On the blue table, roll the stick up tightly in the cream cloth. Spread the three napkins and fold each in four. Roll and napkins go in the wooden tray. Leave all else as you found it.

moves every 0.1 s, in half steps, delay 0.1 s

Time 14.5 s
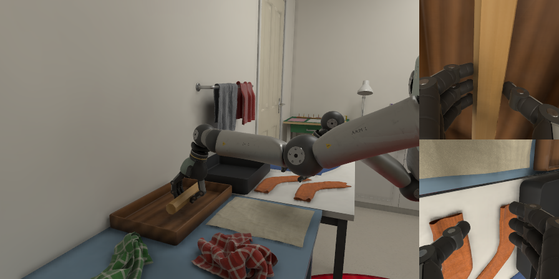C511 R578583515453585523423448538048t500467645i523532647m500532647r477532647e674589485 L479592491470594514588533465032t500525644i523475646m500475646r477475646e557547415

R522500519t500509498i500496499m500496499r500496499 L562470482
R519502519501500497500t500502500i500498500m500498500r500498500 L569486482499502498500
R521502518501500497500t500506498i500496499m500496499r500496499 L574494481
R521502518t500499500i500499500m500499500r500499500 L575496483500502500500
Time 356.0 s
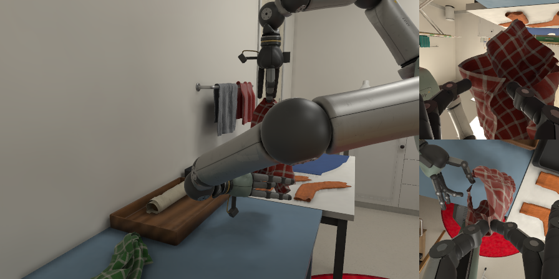C511 R543510476500600500511500599000t500491645i523585642m500508646r477587642e623431491 L539570457583513555445500583045t500532645i523403634m500469647r477399630e530518357

L519500502500506498500
L520502496i500496496
L517500494
L511502496
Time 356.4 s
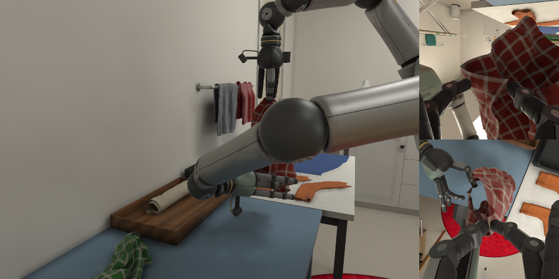C511 R543510476500600500511500599000t500491645i523585642m500508646r477587642e623431491 L543570456584512552447501585045t500532645i523403634m500469647r477399630e530518356

hold
hold
Li500496497
L502500500
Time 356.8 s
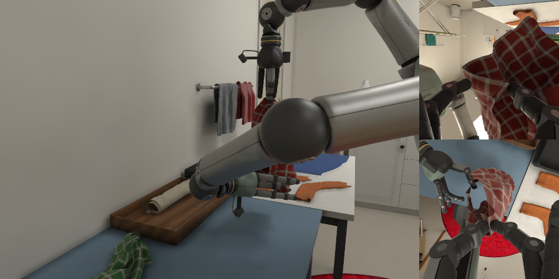C511 R543510476500600500511500599000t500491645i523585642m500508646r477587642e623431491 L543570456584512552447501585045t500532645i523403634m500469647r477399630e530518356

hold
Li500496496
hold
Li500496497
hold
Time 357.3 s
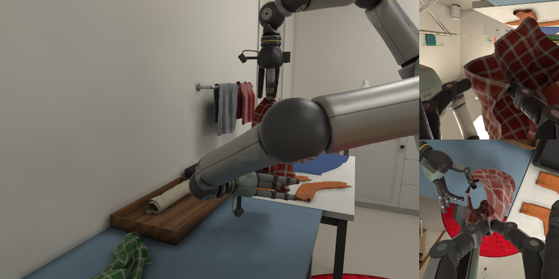C511 R543510476500600500511500599000t500491645i523585642m500508646r477587642e623431491 L543570456584512552447501585045t500532645i523401632m500469647r477399630e530518356

hold
hold
hold
hold
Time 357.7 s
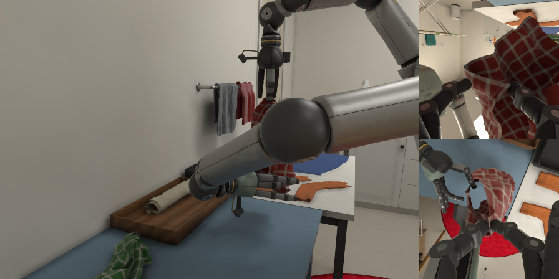C511 R543510476500600500511500599000t500491645i523585642m500508646r477587642e623431491 L543570456584512552447501585045t500532645i523397629m500469647r477399630e530518356

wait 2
L508502500t500497500m500503500
L513502501t500495500m500505500
L509502502
L505502503t500495500m500505500
L503500505t500495500m500505500
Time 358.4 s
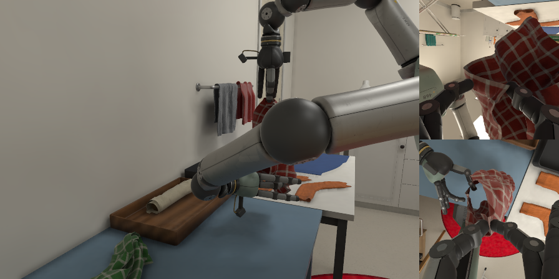C511 R543510476500600500511500599000t500491645i523585642m500508646r477587642e623431491 L544570456584512552447501585037t500528645i523397629m500473647r477399630e530519356

L501500506t500495500m500505500
Lt500495500m500505500
L501502504t500495500m500505500
L501502504t500495500m500505500
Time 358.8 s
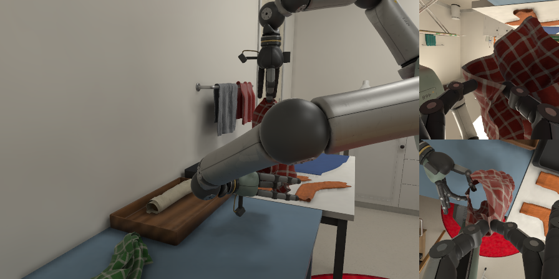C511 R543510476500600500511500599000t500491645i523585642m500508646r477587642e623431491 L544570457584512552447501585027t500523645i523397629m500479647r477399630e530519357

L501500504t500495500m500505500
L499500504t500495500m500505500
Lt500495500m500505500
Lt500496500m500505500
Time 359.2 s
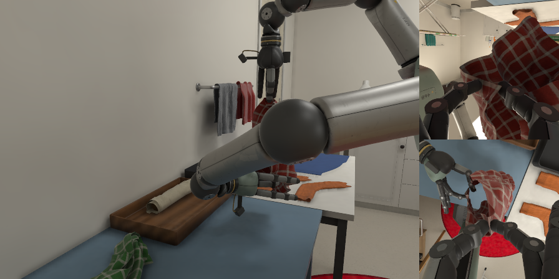C511 R543510476500600500511500599000t500491645i523586642m500508646r477587642e623431491 L544570458584512552447501585016t500518645i523397629m500484647r477399630e530519357

Lt500495500m500505500
Lt500496500m500505500
Lt500496500m500505500
Lt500496500m500505500
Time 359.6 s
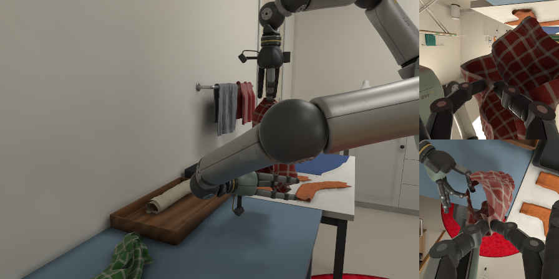C511 R543510476500600500511500599000t500491645i523586642m500508646r477587642e623431491 L544570458584512552447501585006t500513645i523397629m500490647r477399630e530519357

Lt500496500m500505500
Lt500496500m500505500
Lt500495500m500506500
Lt500495500m500507499
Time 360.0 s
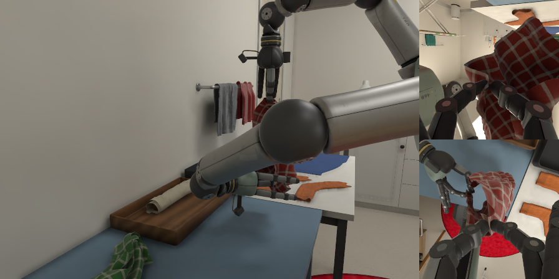C511 R543510476500600500511500599000t500491645i523586642m500508646r477587642e623431491 L544570458584512552447501585000t500511645i523397629m500494648r477399630e530519357

Lt500494500
Lt500495498i500501501m500508497r500499499
Lt500491496i500504504m500515493r500501500
Lt500487493i500506505m500521489r500504503
Lt500486493i500506505m500523488r500507505
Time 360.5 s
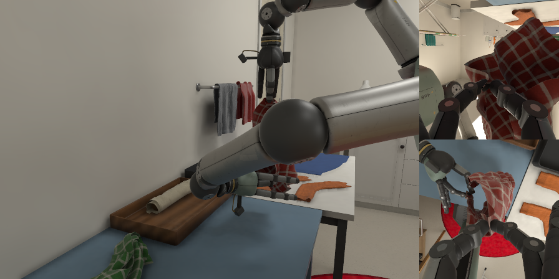C511 R543510476500600500511500599000t500491645i523586642m500508646r477587642e623431491 L544570458584512552447501585000t500510646i523398630m500494649r477401632e530519357

L502500500500500502500i500506505r500506505
L499498494499496504500i500506505m500522489r500504503
L493496487495494507500i500506505
L490492480492490510500i500507505r500501501
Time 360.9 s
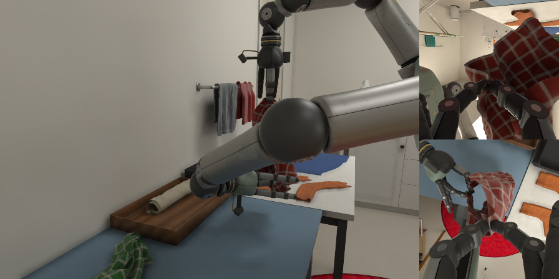C511 R543510476500600500511500599000t500491645i523586642m500508646r477587642e623431491 L543570457583514554446500584000t500510646i523405636m500494648r477409639e530517355

L489490476490486512500r500501501
L486486474490486512500
L487486476490488512500i500502501
L487486478490488512500i500502501
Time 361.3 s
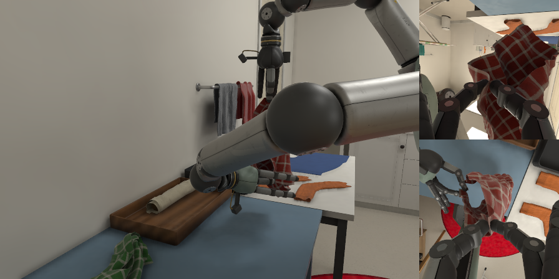C511 R543510475500600500511500599000t500491645i523586642m500508646r477587642e623431491 L539567451576525560438501578000t500510646i523411640m500494648r477411640e531510345

L489486478488488513500i500502501
L489484478488488513500i500503502
L489482478488488513500i500504502
L489482478488488513500
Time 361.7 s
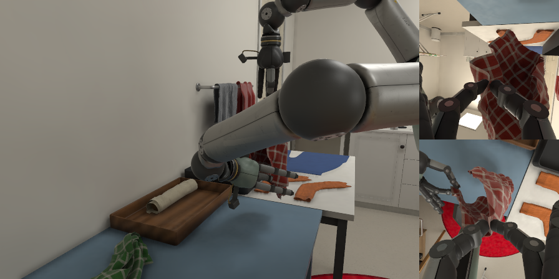C511 R543510476500600500511500599000t500491645i523586642m500508646r477587642e623431491 L536564447567537565430501572000t500510646i523414642m500494648r477411640e534504336

L490482480490490510500i500501501e511466475
L492486483491492508500i500502501
L496490491493494506500
Li500499499
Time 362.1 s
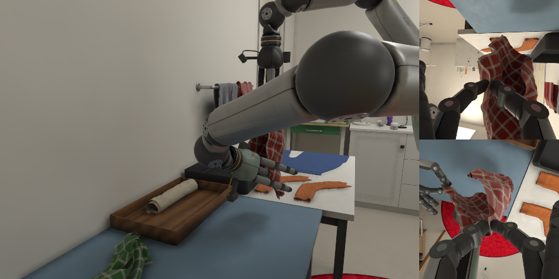C511 R543510476500600500511500599000t500491645i523586642m500508646r477587642e623431491 L533561442559546566425500566000t500510646i523417643m500494648r477411640e536498331

Li500500499
Li500501500
hold
Li500504502
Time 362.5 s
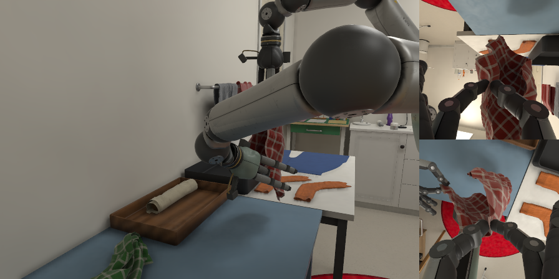C511 R543510476500600500511500599000t500491645i523586642m500508646r477587642e623431491 L533561442558547566425501566000t500510646i523418643m500494648r477411640e536498331

Li500504502
hold
hold
hold
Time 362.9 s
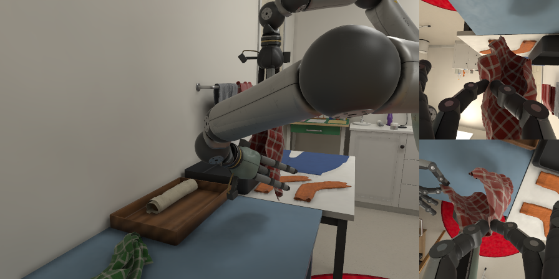C511 R543510476500600500511500599000t500491645i523586642m500508646r477587642e623431491 L533561442558547566425501566000t500510646i523422645m500494648r477411640e536498331

hold
hold
hold
hold
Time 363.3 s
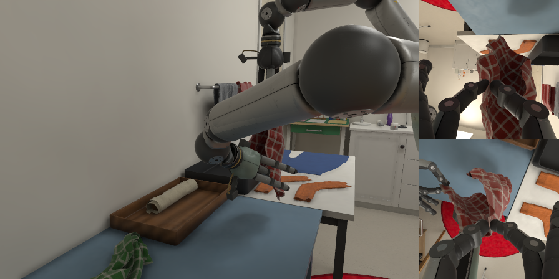C511 R543510476500600500511500599000t500491645i523586642m500508646r477587642e623431491 L533561442558547566425501566000t500510646i523422645m500494648r477411640e536498331

hold
hold
hold
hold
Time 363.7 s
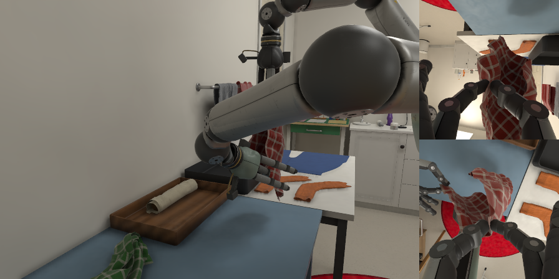C511 R543510476500600500511500599000t500491645i523586642m500508646r477587642e623431491 L533561442558547566425501566000t500510646i523422645m500494648r477411640e536498331

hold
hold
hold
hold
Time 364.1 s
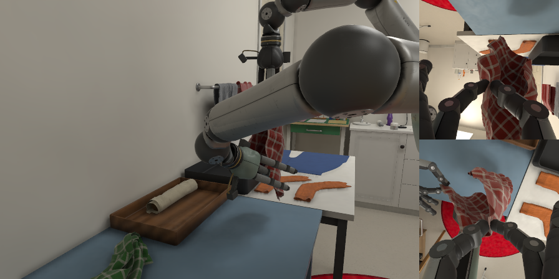C511 R543510476500600500511500599000t500491645i523586642m500508646r477587642e623431491 L533561442558547566425501566000t500510646i523422645m500494648r477411640e536498331

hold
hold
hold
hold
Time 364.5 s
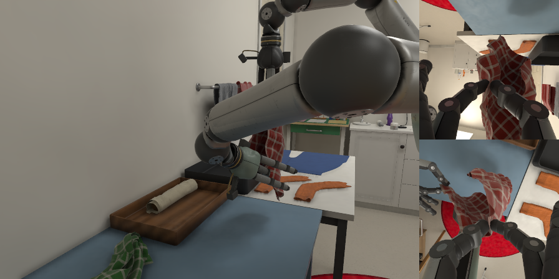C511 R543510476500600500511500599000t500491645i523587642m500508646r477587642e623431491 L533561442558547566425501566000t500510646i523422645m500494648r477411640e536498331

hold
R507504503500508500500 L503496497498498502500
R511506504500518500500 L505492493497498505500
R517510503500526500500 L506486491493496506500
R519512504500532500500 L506482489491494506500
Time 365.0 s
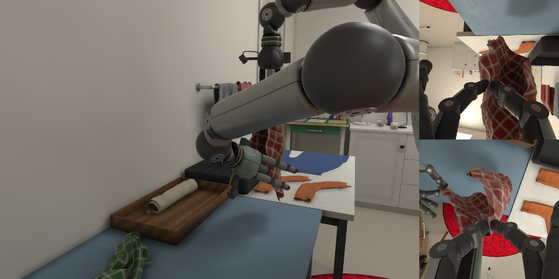C511 R544511476500600500520500598000t500491645i523587642m500508646r477587642e623432494 L533559441557549566424500565000t500510646i523422645m500494648r477411640e537496329

R519512504500534500500 L505482487490494508500
R519512504500536502500 L508482488490494508500
R521512502500536502500 L508482488490494508500
R521512502500536500500 L509482486491494508500
